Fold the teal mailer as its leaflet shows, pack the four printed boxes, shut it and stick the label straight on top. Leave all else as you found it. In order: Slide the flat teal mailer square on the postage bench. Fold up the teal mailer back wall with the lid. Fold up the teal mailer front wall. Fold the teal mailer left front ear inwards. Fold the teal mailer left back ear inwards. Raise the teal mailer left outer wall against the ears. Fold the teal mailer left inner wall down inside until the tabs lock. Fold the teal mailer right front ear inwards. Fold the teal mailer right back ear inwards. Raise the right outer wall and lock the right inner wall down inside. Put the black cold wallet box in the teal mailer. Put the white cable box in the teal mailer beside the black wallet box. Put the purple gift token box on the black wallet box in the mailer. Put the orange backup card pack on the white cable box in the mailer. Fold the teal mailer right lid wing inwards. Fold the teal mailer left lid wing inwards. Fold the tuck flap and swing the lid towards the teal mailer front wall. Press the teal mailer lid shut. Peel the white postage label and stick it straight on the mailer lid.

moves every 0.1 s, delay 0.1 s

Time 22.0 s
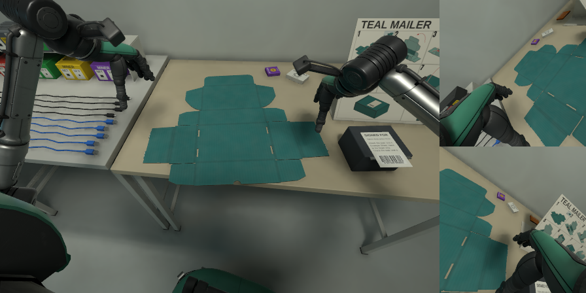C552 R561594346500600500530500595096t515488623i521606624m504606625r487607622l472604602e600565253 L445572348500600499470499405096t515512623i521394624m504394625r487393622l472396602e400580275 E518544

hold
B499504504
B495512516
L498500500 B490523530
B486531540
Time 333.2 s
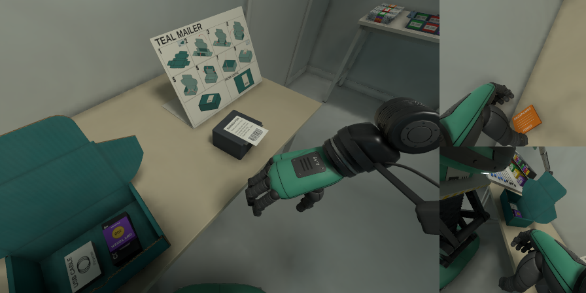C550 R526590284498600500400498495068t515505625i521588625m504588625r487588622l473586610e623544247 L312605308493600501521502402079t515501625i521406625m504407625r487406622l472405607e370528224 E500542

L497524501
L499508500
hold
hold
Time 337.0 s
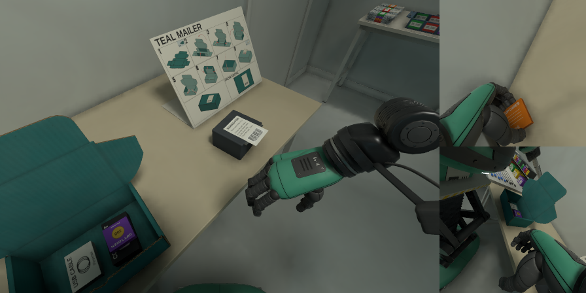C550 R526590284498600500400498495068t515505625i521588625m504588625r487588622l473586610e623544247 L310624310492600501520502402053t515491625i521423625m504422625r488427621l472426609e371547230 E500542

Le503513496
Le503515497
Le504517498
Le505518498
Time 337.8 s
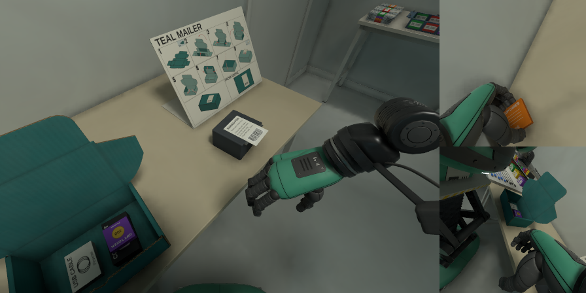C550 R526590284498600500400498495068t515505625i521588625m504588625r487588622l473586610e623544247 L310624309493600501520502402053t515491625i521423625m504422625r488427621l472426609e375561229 E500542

L502478499e501503493
L508470493500501500500e499500481
L517472482500502500500e503508468
L524476472500502500500
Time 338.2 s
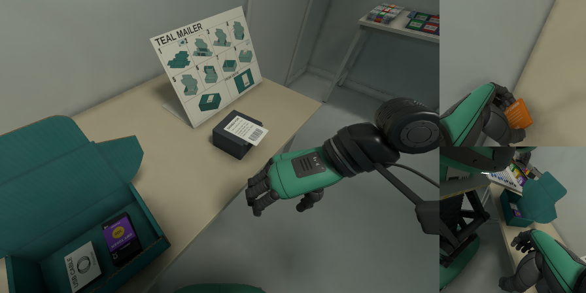C550 R526590284498600500400498495068t515505625i521588625m504588625r487588622l473586610e623544247 L313614306493600501519503402053t515491625i521423625m504422625r488426621l472426609e376563221 E500542

L528480466500503500500
L531486465500504499500
L533492464500504499500
L534496464499505500500
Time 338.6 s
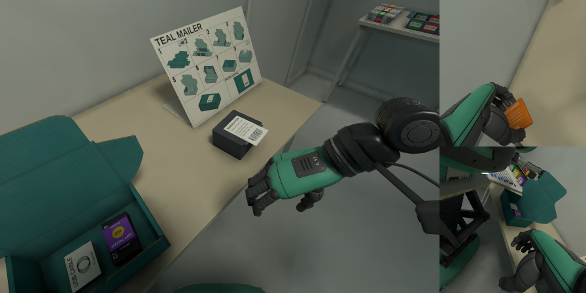C550 R526590284498600500400498495068t515505625i521588625m504588625r487588622l473586610e623544247 L326607291492600502515503401053t515491625i521423625m504422625r488426621l472426609e383571203 E500542

L535498465499505499500
L535499465500505499500
L536500465500505499500t499484498i500509499
L536500465499506499500
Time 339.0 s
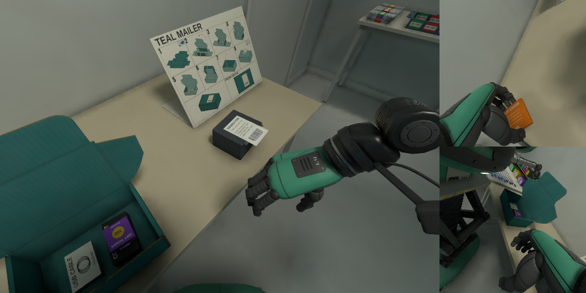C550 R526590284498600500400498495068t515505625i521588625m504588625r487588622l473586610e623544247 L340606276491600502508503400053t515491625i521423625m504422625r488426621l472426609e395577188 E500542

L536499465499506498500e530502469
L536499465500505498500
L536500466500505499500
L536500466500506499500
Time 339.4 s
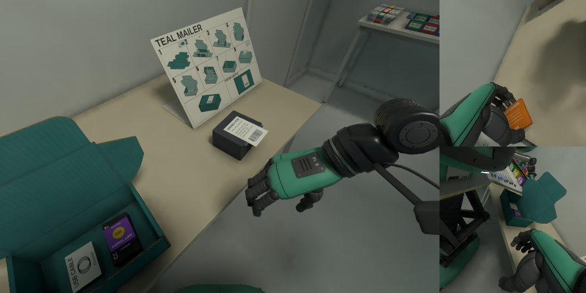C550 R526590285498600500400498495068t515505625i521588625m504588625r487588622l473586610e623544247 L355606261492600502501503400053t514491624i521423625m504422625r488426621l472426609e410578176 E500542

L536499465500506499500
L529500472500505498500
L516500487
hold
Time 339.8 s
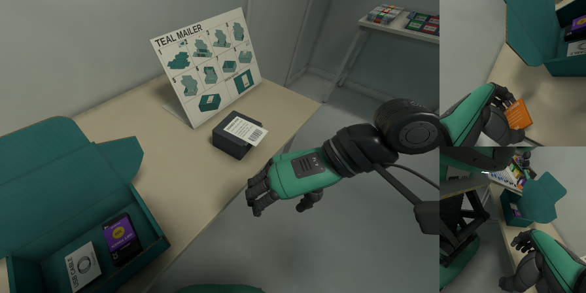C550 R526590285498600500400498495068t515505625i521588625m504588625r487588622l473586610e623544247 L366605250492600503495503400053t514491624i521423625m504422625r488426621l472426609e422578169 E500542

L501501501t501484499m501506499
hold
L501500501
L501500504 B499500502
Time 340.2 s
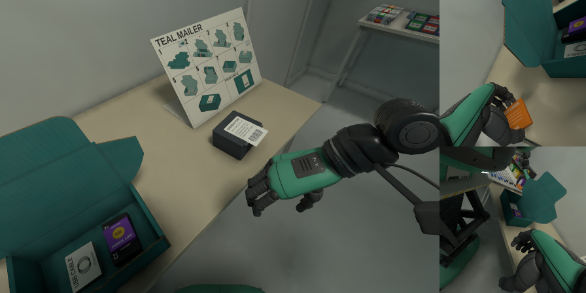C550 R526590285498600500400498495068t515505625i521588625m504588625r487588622l473586610e623544247 L366605250493600503495502400053t514491624i521423626m505422626r488426621l472426609e423578169 E500542

L501500507500501500500 B498500504
L501500509 B497500506
L501499511500502500500 B496499508
L503499514 B495499511
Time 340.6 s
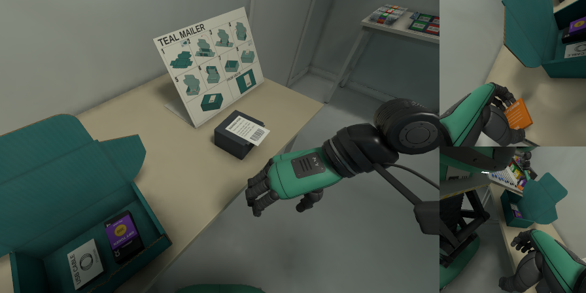C550 R526590285498600500400498495068t515505625i521588625m504588625r487588622l473586610e623544247 L367605253493600503493502400053t514491624i521423626m505422626r488426621l472426609e420578170 E500542

L504500517500503500500 B494499513
L504499520501503500500 B493499515
L504500522501503500500t502484499 B492499516
L505499524500503500500 B492499518
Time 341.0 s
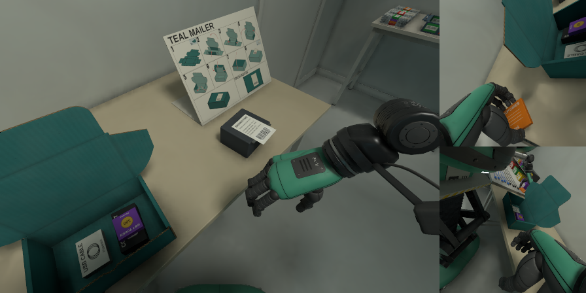C550 R526590285498600500400498495068t515505625i521588625m504588625r487588622l473586610e623544247 L368605262494600504489503401053t514491624i521423626m505422626r488426621l472426609e415579173 E500542

L506499526500504500500 B491499519
L507499528500504501500 B491498521
L508499529500504501500 B490498522
L509499530501505500500 B489499523
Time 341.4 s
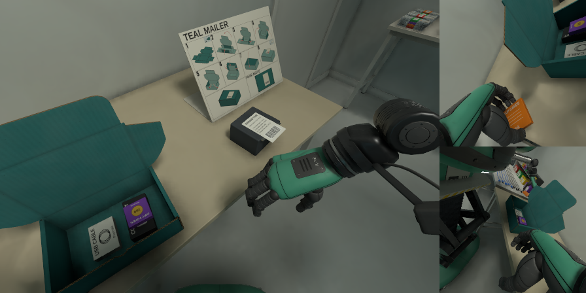C550 R526590285498600500400498495068t515505625i521588625m504588625r487588622l473586610e623544247 L371605274493600503483502401053t515491624i521423626m505422626r488427621l472426609e407579179 E500542

L509499531501505500500 B489499523
L509500531500504500500 B489498523
L511500532500504500500 B489498524
L512499532501505500500 B489498524
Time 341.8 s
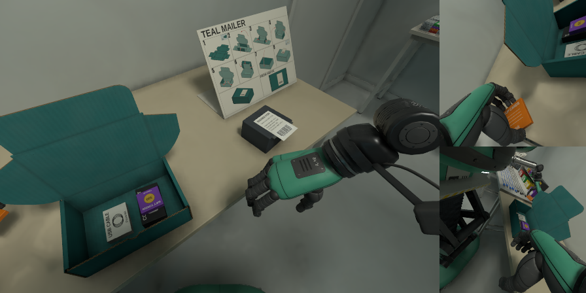C550 R526590285498600500400498495068t515505625i521588625m504588625r487588622l473586610e623544247 L375606287494600504477502403053t515491624i521423626m505422626r488427621l472426609e398579188 E500542

L512499530501505500500 B489498524
L512499530500505500500 B489498524
L512499529500504500500 B489499524
L512499528501504500500 B489499523
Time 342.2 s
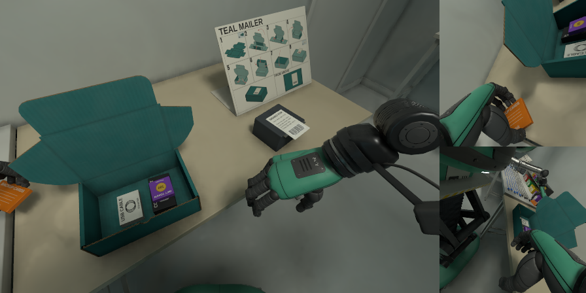C550 R526590285498600500400498495068t515505625i521588625m504588625r487588622l473586610e623544247 L380605300494600504470502405053t515491624i521423626m505422626r488427621l472426609e390577198 E500542

L512499527501504500500 B490499521
L512499525501504500500 B491498520
L512499523500504500500e487491519 B491498519
L511500521500503500500e488490518 B491499518
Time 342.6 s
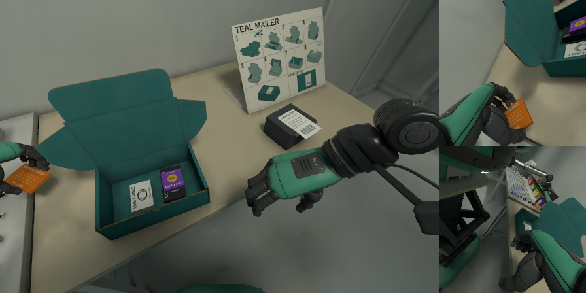C550 R526590285498600500400498495068t515505625i521588625m504588625r487588622l473586610e623544247 L385605311494600505464502407053t515491624i521423626m505422626r488427621l472426609e385574206 E500542

L510499519501503500500 B493499516
L508499516501503500500 B494499514
L508500515500502500500 B494499512
L508500512500502500500 B495500510
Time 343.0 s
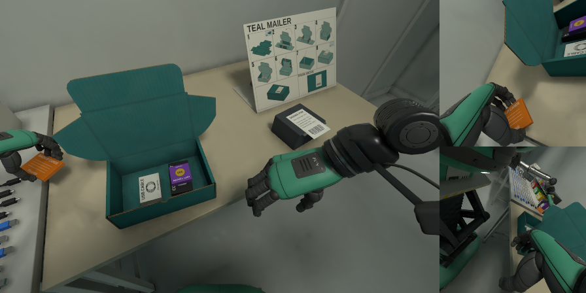C550 R526590285498600500400498495068t515505625i521588625m504588625r487588622l473586610e623544247 L389605319494600505460502408053t515491624i521423626m505422626r488427621l472426609e381571213 E500542

L505499509 B496500508
L503499506 B498500505
L502500504 B499500503
L502500502500501500500
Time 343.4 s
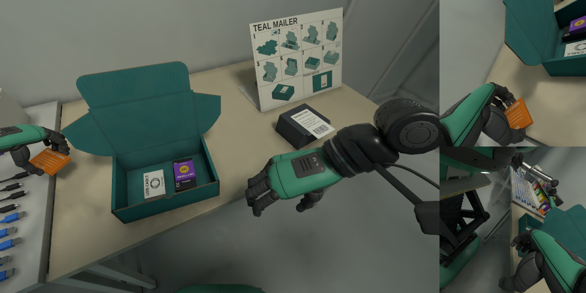C550 R526590285498600500400498495068t515505625i521588625m504588625r487588622l473586610e623544247 L391605322494600505459502409053t515491624i521423626m505422626r488427621l472426609e380570216 E500542

hold
hold
L502499496500501500500
L510494480500508500500
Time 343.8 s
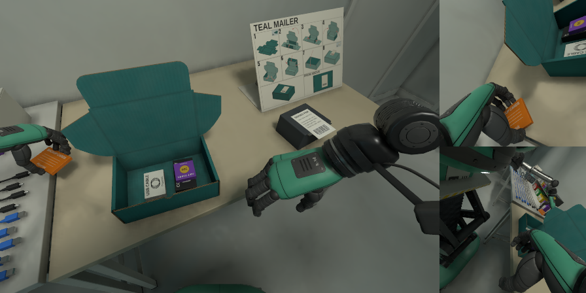C550 R526590285498600500400498495068t515505625i521588625m504588625r487588622l473586610e623544247 L391605321495600505458502409053t515491624i521423626m505422626r488427621l472426609e380570216 E500542

L520489462500515500500
L526487452500519500500t500484499
L530487453499519500500
L537489461499518500500
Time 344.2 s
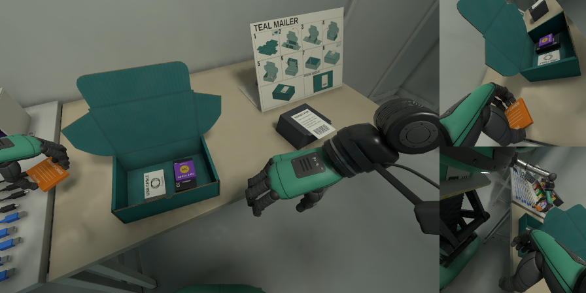C550 R526590285498600500400498495068t515505625i521588625m504588625r487588622l473586610e623544247 L401600304496600507437503422053t515491624i521423626m505422626r488427621l472426609e385574204 E500542

L545491471499516500500
L551494488499516500500
L554497504499516500500
L554499515499516499500
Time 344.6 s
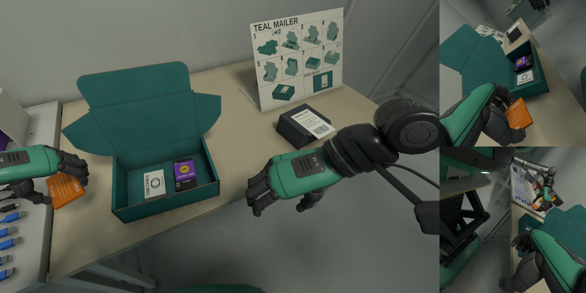C550 R526590285498600500400498495068t515505625i521588625m504588625r487588622l473586610e623544247 L422597298497600507421502439053t515491624i521423626m505422626r488427621l472426609e384573205 E500542

L553500518500516499500e475473546
L546501517500514499500e478469546
L538501515500511499500e485473542
L533501514500510499500e497491539
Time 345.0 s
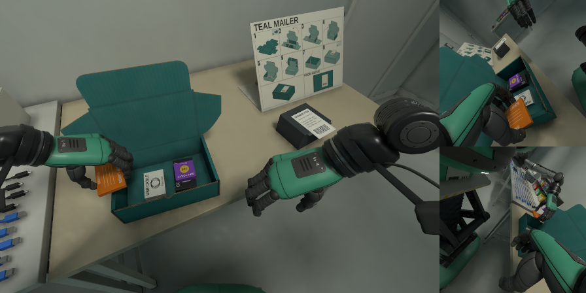C550 R526590284498600500400498495068t515505625i521588625m504588625r487588622l473586610e623544247 L442597305499600507410502456053t515491624i521423626m505422626r488427621l472426609e375561224 E500542

L534506514500510499500e510515538
L536513516501510499500e520531536
L526523511501508500500
L512531505
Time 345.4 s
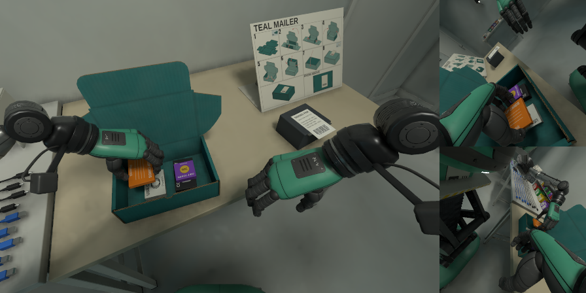C550 R526590285498600500400498495068t515505625i521588625m504588625r487588622l473586610e623544247 L455603311500600507405502470053t515491624i521423626m505422626r488427621l472426609e381570238 E500542

L502535501
L500534500
L500523499
hold
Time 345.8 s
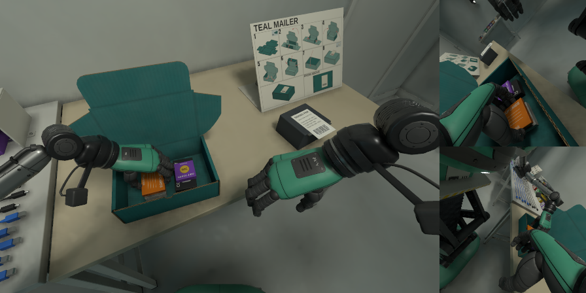C550 R526590285498600500400498495068t515505625i521588625m504588625r487588622l473586610e623544247 L456617311500600507405502470053t515491624i521423626m505422626r488427621l472426609e383574236 E500542

L500500500
hold
hold
L500501500
L500503500
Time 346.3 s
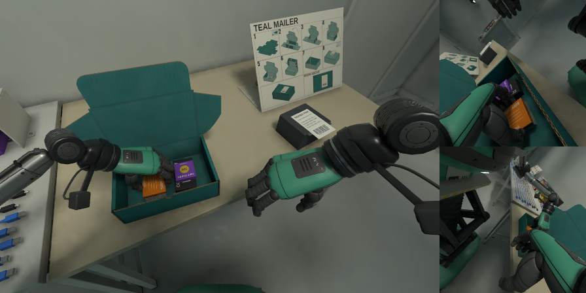C550 R526590285498600500400498495068t515505625i521588625m504588625r487588622l473586610e623544247 L456617311500600508405502470053t515491624i521423626m505422626r488427621l472426609e383574236 E500542

L500504500
L500504500
L500504500
L500499500t499484499r500499501
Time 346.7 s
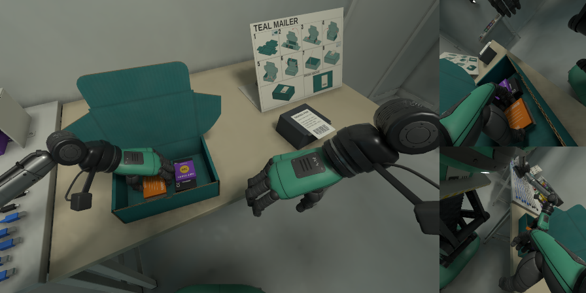C550 R526590285498600500400498495068t515505625i521588625m504588625r487588622l473586610e623544247 L456618311500600508405503470053t515491624i521423626m505423626r488427621l472426609e383575236 E500542

hold
hold
hold
hold
hold
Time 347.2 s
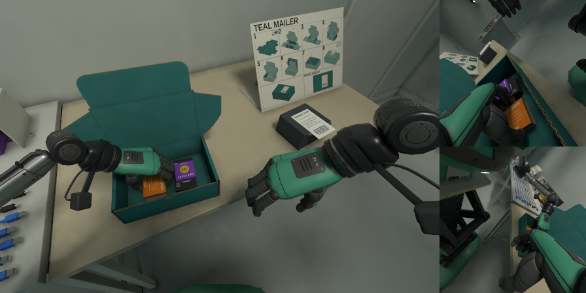C550 R526590285498600500400498495068t515505625i521588625m504588625r487588622l473586610e623544247 L456618311500600508405502470053t514491624i521423626m505422626r488426622l472426609e383574236 E500542

Lt500489499i499506499m500504499r500501500
Lt500498500i500501500m500501500r500501500
Lt500501500i500499500m500499500r500499500l500499500
Lt500501500i500498500m500498500r500498500l500498500
Lt500501500i500498500m500498500r500497500l500497500
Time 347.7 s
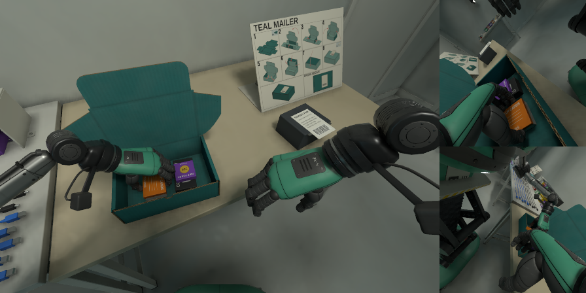C550 R526590285498600500400498495068t515505625i521588625m504588625r487588622l473586610e623544247 L456618311500600508405502470057t514493624i521422626m505421626r488426621l472426609e383575236 E500542

Lt500502500i500497500m500497500r500496500l500497500
Lt500505500i500492500m500492500r500491500l500493500
Lt501502500m500493500r500489500l501490500
Lt501499500
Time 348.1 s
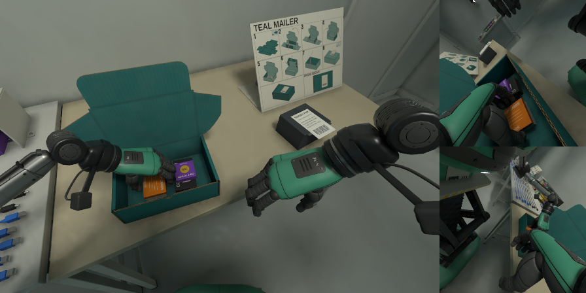C550 R526590285498600500400498495068t515505625i521588625m504588625r487588622l473586610e623544247 L456618311500600508405502470067t514496624i521414626m505414626r488417622l472417609e383575236 E500542

Lt501497500
L500496499m499500500l500499500
L500486499l500499500
L499474500t500499500l500499500
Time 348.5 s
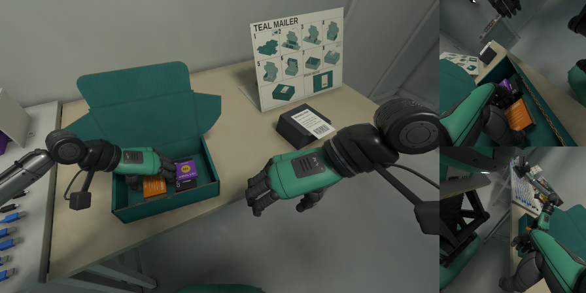C550 R526590285498600500400498495068t515505625i521588625m504588625r487588622l473586610e623544247 L456615311500600508405502470066t515494624i521413626m504413626r488413621l473413609e383574236 E500542

L499465500l500498500
L499462497
L498465490
L497473485
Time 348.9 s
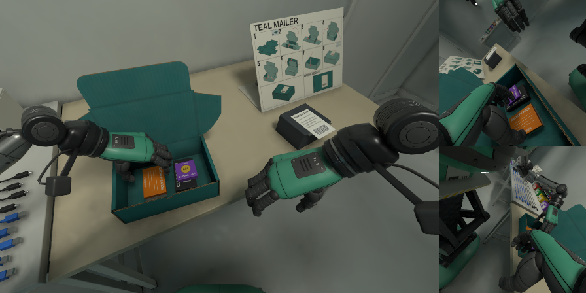C550 R526590285498600500400498495068t515505625i521588625m504588625r487588622l473586610e623544247 L455600309500600508405502470065t515493624i521413626m504413626r488413621l473411609e380568237 E500542

L498485489
hold
hold
hold
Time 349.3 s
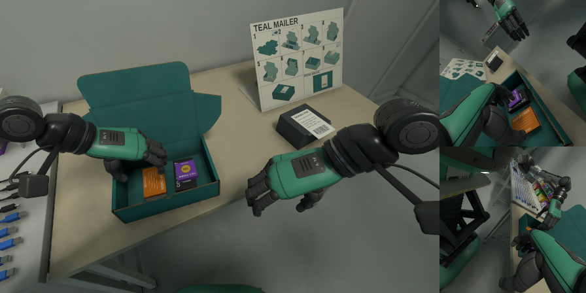C550 R526590285498600500400498495068t515505625i521588625m504588625r487588622l473586610e623544247 L455597307500600508405502470065t515493624i521413626m504413626r488413621l473411609e378566236 E500542

hold
B499500502
B494497513
B486493530
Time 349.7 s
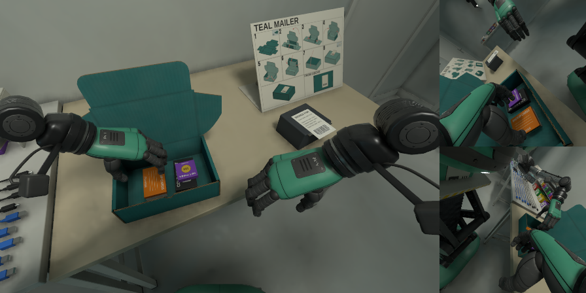C550 R526590284498600499400498495068t515505625i521588625m504588625r487588622l473586610e623544246 L455597307500600507405502470065t515493624i521413626m504413626r488413621l473411609e379566235 E500542

B478489547
B473487558
B471485562
B473486558
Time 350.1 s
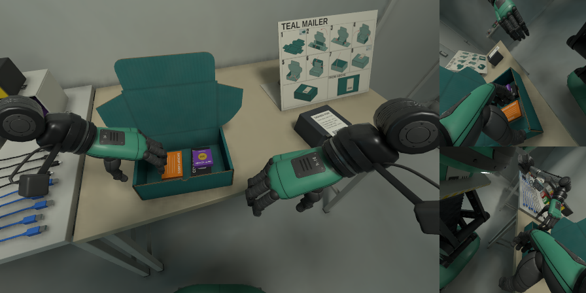C550 R526590285498600500400498495068t515505625i521588625m504588625r487588622l473586610e623544247 L455597307500600508405502470065t515493624i521413626m504413626r488413621l473411609e379566237 E500542

B478489548
B486493531
L499501502 B494497513
hold
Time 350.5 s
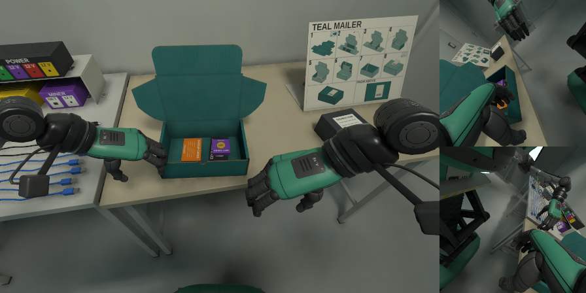C550 R526590285498600500400498495068t515505625i521588625m504588625r487588622l473586610e623544248 L455597307500600508405502470065t515493624i521413626m504413626r488413621l473411609e378566237 E500542

hold
hold
hold
R501499501499501501500i500499500m500499500 L502499500500499500500t500499500r500501500l500499500
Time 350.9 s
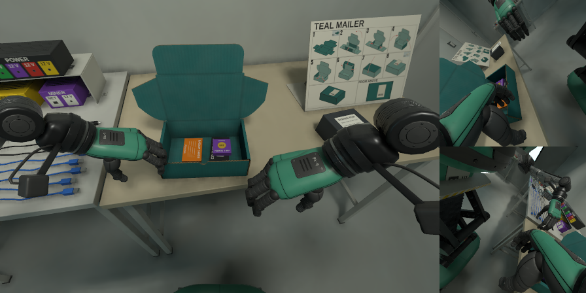C550 R526590285498600500400498495068t515505625i521588625m504588625r487588622l473586610e623544247 L455597307500600508405502470065t515493624i521413626m504413626r488413621l473411609e378566236 E500542

R504500512495505504500t500504500i500495500m500495500r500495500l499499499 L507500506500495500500t500494500i500505500m500506500r500506500l500504500
R508500525491510507500l499499499 L513501513499490500500t500488500i500511500m500512500r500512500l500510500
R511500531489512509500t500504500i500495500m500495500r500495500l499500499 L516501516499488499500t500488500i500511500m500512500r500512500
R511500531489512510500t500504500i500496500m500496500r500495500l499503498 L517500516500487499500t500489500i500512500m500513500r500512500l499505498
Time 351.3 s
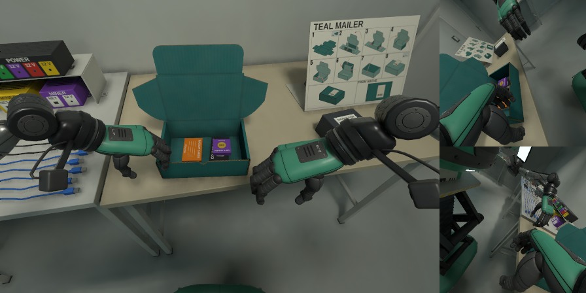C550 R529590293488599489401489508059t515509625i521583625m504583625r487584622l474582611e623544246 L459597311499600506409502459045t515483624i521423626m504424626r488424622l473421610e382570241 E500542

R511500530490513510500t500504500 L517499515500487499500t500490500i500506500m500506500r500505500l499507499
R511500530490513509500t500504500i500498500l499506498 L517499514500487499500t500498500i500506500m500506500r500505500l500504500
R511500530489512509500t500504500i500497500m500499500l499508498 L516500514500488500500t500497500i500504500l500506500
R510500530489512510500t500513498i500492499m500495499l499507498 L515501513500488500500t500497499i500504499m500503499l500504500
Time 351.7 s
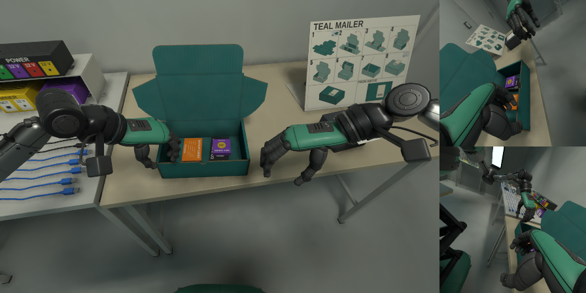C550 R533590305472593477407478528051t515513625i521579625m504580625r487580622l473585610e622547248 L466597317499600505418502443030t515476624i521431626m504432626r488431622l472427609e388576248 E500542

R511500530489513510500t500503500i500498500m500499500l499501499 L513501510500488499500t501485497i499508498m500504498
R511501530489513509500t500497500i500503500m500501500l499495500 L510501505499487499500t500499500i500501500m500500499
R511501529489512509500l499496500 L509501503500487499500t500494499i500504500m500502500
R510501529489512509500l500498500 L508501502500488500500t499506501i500497501m500498501
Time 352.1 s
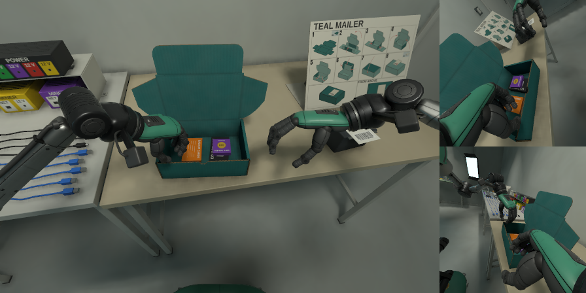C550 R537590318454583469417472549049t515515624i521579625m504579625r487580622l472584609e620551251 L471598320499600504431502428020t516469623i521435625m504434625r488432622l472430609e393580252 E500542

R510500529489513509500l500498500e495505509 L507501501499488500500
R510500529489513509500 L507501501499488499500
R511501529490513510500 L507502501500488499500
R511502528489512510500 L507502500500487500500
